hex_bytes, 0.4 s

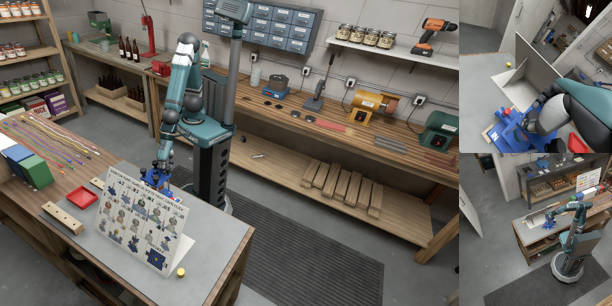R -213 771 839, 8 100 -3, -30 0 -95, 18, tips 19 24 124, 15 70 125, 7 43 74. Base. Camera 1008, 6 61 79, 100 -9 0

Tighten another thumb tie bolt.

7EC7E9803800800800D517E97D6810800800800800800800800800800
